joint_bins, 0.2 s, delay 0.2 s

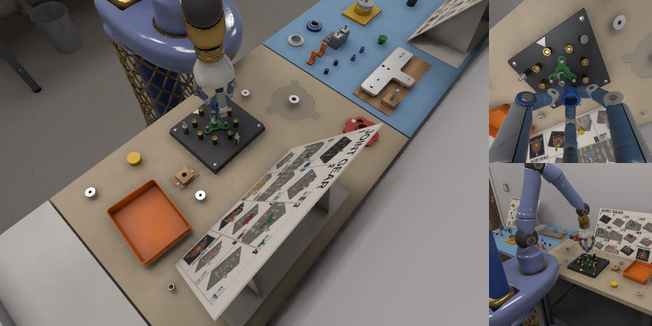R joints 16 13 -12 134 11 30 -67, 370 -140 967, 10 1 -100, 86 51 9, 22, tips 0 -18 146, 17 9 145, -17 10 145. Torso joints 583. Base. Camera 716 -445 1517, -30 36 -88, 73 68 3

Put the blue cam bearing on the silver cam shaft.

129 129 128 129 129 126 126 13 128 128 128 128 128 128 128 128 128 128 128 128 128
